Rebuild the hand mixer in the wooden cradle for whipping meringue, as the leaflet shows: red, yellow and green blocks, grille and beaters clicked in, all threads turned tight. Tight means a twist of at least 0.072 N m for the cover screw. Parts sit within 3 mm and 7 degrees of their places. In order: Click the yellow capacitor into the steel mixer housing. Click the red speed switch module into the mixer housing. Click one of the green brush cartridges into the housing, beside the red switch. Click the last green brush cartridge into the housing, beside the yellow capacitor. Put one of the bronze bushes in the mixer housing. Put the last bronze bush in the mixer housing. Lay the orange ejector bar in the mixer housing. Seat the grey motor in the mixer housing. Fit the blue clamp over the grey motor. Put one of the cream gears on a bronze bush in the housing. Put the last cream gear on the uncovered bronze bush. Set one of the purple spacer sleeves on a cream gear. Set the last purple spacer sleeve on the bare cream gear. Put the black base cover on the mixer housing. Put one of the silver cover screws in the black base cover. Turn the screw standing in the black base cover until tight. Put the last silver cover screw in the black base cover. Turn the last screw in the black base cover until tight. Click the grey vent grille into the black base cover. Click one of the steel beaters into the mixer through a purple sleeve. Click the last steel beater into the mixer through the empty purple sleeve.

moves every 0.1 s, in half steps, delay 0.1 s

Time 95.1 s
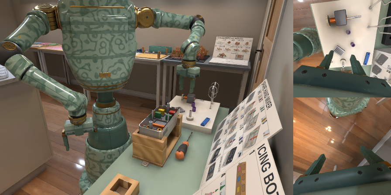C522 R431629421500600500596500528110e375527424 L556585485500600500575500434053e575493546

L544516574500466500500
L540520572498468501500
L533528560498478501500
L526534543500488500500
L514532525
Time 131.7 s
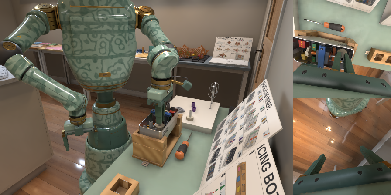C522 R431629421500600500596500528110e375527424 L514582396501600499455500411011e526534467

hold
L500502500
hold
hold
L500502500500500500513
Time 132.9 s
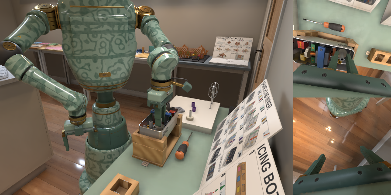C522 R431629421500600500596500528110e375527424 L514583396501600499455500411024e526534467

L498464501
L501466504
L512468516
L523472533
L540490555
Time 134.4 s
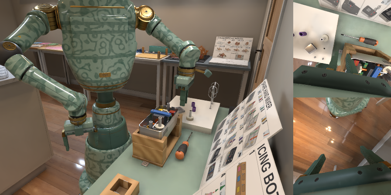C522 R431629421500600500596500528110e375527424 L547584442500600499455500411024e559541512

L547534565e515500572
L535538549e507504555
L523538533e498510537
L511532517
L504524505
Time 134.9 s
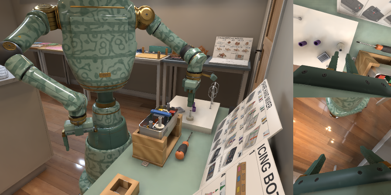C522 R431629421500600500596500528110e375527424 L555593453500600500455500411024e561543525

L500512500
hold
hold
hold
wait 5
L501510502
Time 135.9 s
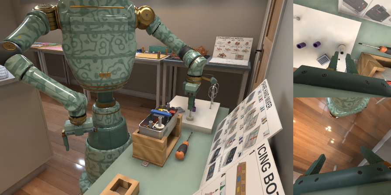C522 R431629421500600500596500528110e375527424 L555595453500600500455500411024e560544525

L501520502
L501530502
L501534502
L500530500
L500518500
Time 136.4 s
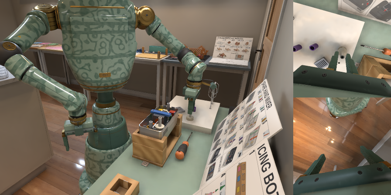C522 R431629421500600500596500528110e375527424 L556603453500600500455500411024e557547525

L500508500
hold
hold
hold
L498498501500500500476
hold
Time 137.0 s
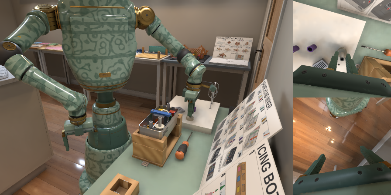C522 R431629421500600500596500528110e375527424 L556604453500600500455500411011e557547525

hold
hold
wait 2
L501480502
L500456500
L491440492
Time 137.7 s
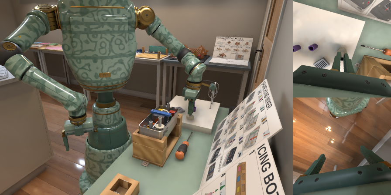C522 R431629421500600500596500528110e375527424 L556598453501600500455500411011e559545525

L480434480e512482476
L465430464
L449428451
L445430444
L441434442
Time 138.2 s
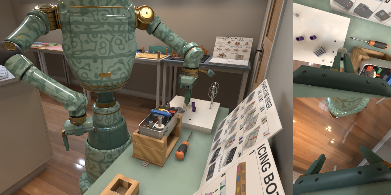C522 R431629421500600500596500528110e375527424 L546581443501600500455500411011e561540512

L441436442
L439440441
L434452437
L430464432e458484416
L427478428e445494419
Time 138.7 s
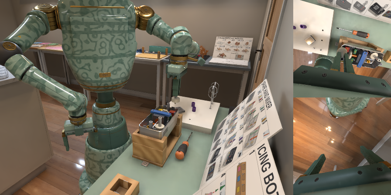C522 R431629421500600500596500528110e375527424 L527567424500600501455501410011e555533490

L425492429e436498423
L424498427e430498428
L425502429e423500433
L432514434
L442526444
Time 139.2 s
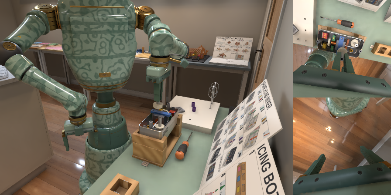C522 R430629421500600500596500528110e375527424 L508569405500600501455501410011e536532471

L461538462
L481544482
L494540495
L500528500
L501514502
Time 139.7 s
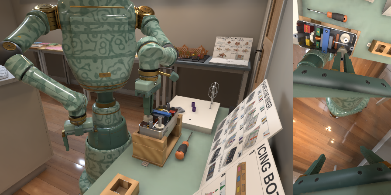C522 R431629421500600500596500528110e375527424 L504578401500600500455500410011e527535468

hold
hold
hold
L498500501
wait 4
L500500500
L500504500499500498500
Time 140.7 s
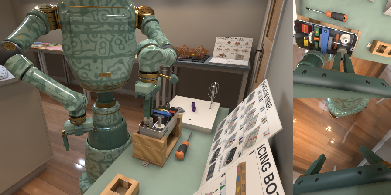C522 R431629421500600500596500528110e375527424 L504578401500600500456500410011e527536468

L500508500
L500508500
L500508500
L500508500
L500508500
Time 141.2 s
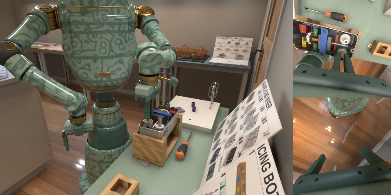C522 R431629421500600500596500528110e375527424 L504581401501600500455500410011e526537469

L498508501
L500508503
L500508503
L500506500
hold
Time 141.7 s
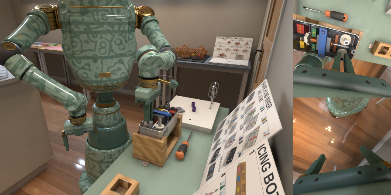C522 R431629421500600500596500528110e375527424 L504583401501600500455500410011e526538469

hold
L500502500500500500520
hold
hold
hold
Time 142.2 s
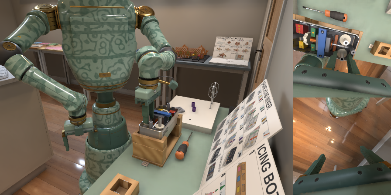C522 R431629421500600500596500528110e375527424 L504583401501600500455500411031e525538469

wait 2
L501476502
L504454505
L516448521
L530458540
L549478561
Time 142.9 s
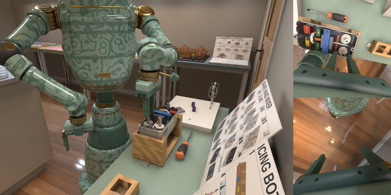C522 R430629420500600500596500528110e375527424 L507574405501600499455499411031e532535471

L563496575e573514562
L569508583e572518574
L570512585e569512580
L569512583e563508583
L569514583
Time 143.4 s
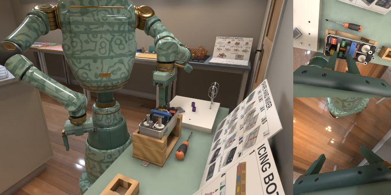C522 R431629421500600500596500528110e375527424 L523574424501600499455499411031e551539491

L569518583
L568522582
L567528580501500502500e533504596
L567532580e526504596
L565534581e520496595
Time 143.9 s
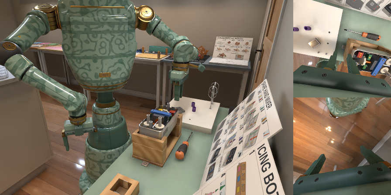C522 R431629421500600500596500528110e375527424 L541580445500600499455499411031e562540516

L564536580e516490593
L565538578
L564538577
L560538572
L554540564e499484564
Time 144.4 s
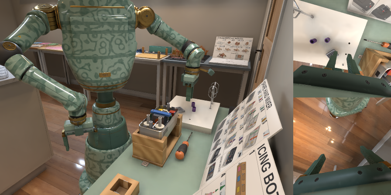C522 R431629421500600500596500528110e375527424 L558590466500600499455499411031e565535540

L541542550
L526542533
L512534516
L502524506
L498512501
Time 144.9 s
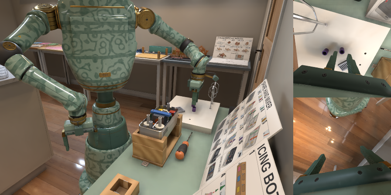C522 R431629421500600500596500528110e375527424 L566600475500600500455500411031e563536547

hold
L500500500
hold
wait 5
L498516501
L498530501
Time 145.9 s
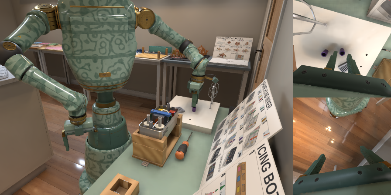C522 R431629421500600500596500528110e375527424 L566604476500600500455500411031e562537547

L500532500
L500524500
L500514500
hold
hold
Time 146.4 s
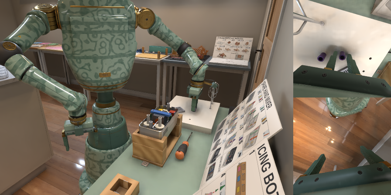C522 R431629421500600500596500528110e375527424 L566608475500600500455500411031e560541547

hold
L500500500500500500478
hold
hold
L500498503
hold
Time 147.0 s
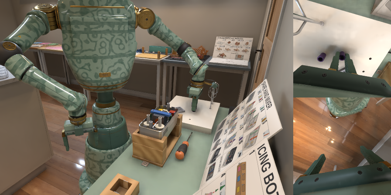C522 R431629421500600500596500528110e375527424 L566608476500600500455500411017e560541547

hold
hold
L498480497
L493460488e510490493
L478446464499500498500
L461442442499500496500
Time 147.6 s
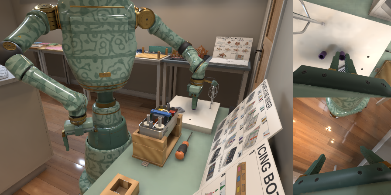C522 R431629421500600500596500528110e375527424 L565603474500600500455500411017e562539545

L450444425498500494500
L444450417496500495500
L441452414496500495500
L443452415497500492500e483518405
L443452415497500492500e477514401
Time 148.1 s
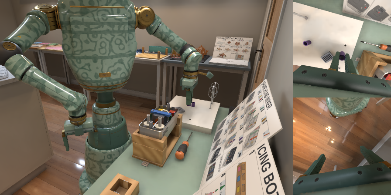C522 R431629421500600500596500528110e375527424 L551589453506600497455500411017e560543522

L441452414495500494500e475504401
L441456414495500494500e472496401
L441458414495500494500e465492401
L440462412495500494500e457490402
L437466412495502494500e450486405
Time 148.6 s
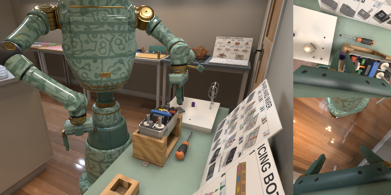C522 R431629421500600500596500528110e375527424 L534576427513599494456500410017e552542495

L437470412495502494500e441484409
L440472412495500494500e434482414
L441476414495500494500e429482421
L444482420495500494500
L453494433
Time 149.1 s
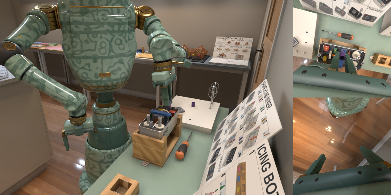C522 R430629421500600500596500528110e375527424 L518570404519598491455501411017e534536473

L464508450496500498500
L479518473
L493522490
L500516500
hold
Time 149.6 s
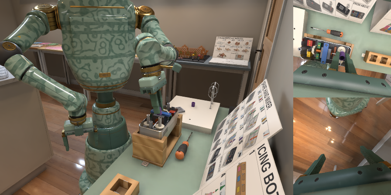C522 R431629421500600500596500528110e375527424 L513573396520597490455500411017e527535468

hold
hold
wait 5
L503508500
L504514502499500498500
L504510502
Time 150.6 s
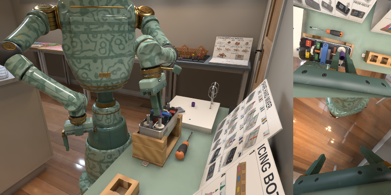C522 R431629421500600500596500528110e375527424 L514575396520597490455500411017e527536469

hold
L502500499
L503500498501500502500
L503500498505500506500
L503502500507500512500
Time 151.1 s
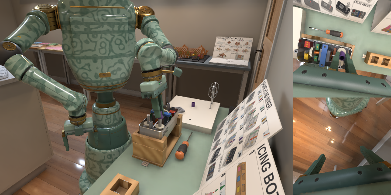C522 R430629421500600500596500528110e375527424 L514576396519598490455500411017e527535468

L500504503508500517500
L498504501509500518500
L500504500509500518500
L500502500508500517500
L500500500504500512500
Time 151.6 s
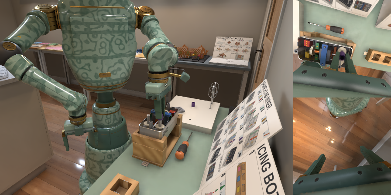C522 R431629421500600500596500528110e375527424 L514577396503600499455500411017e526533467

hold
L500500503
hold
hold
L500510500
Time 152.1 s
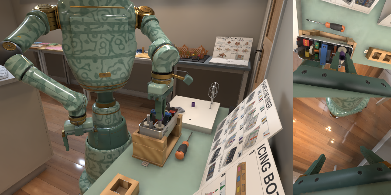C522 R431629421500600500596500528110e375527424 L514577396500600499455500411017e527533467

L500520500
L498526501
L500524500
L500520500
L500514503
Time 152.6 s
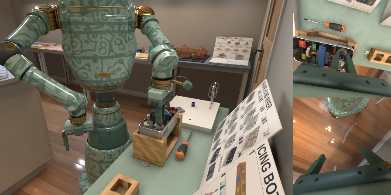C522 R431629421500600500596500528110e375527424 L514583396500600500455500411017e525535467

L500506503
hold
hold
L500502500500500500514
hold
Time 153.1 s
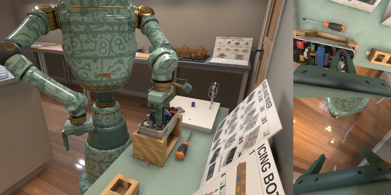C522 R430629421500600500596500528110e375527424 L514584396500600499455500411031e525535467

hold
hold
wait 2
L500468503
L502440506
L516440528502496499500
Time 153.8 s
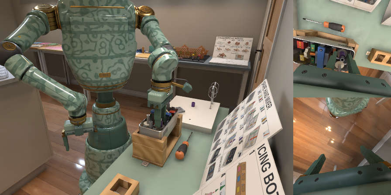C522 R431629420500600500596500528110e375527424 L514580396500600499455499411031e527534467

L531460554503492500500
L544484574501486502500
L550504588501480502500
L552514594503476500500
L552516594503476500500
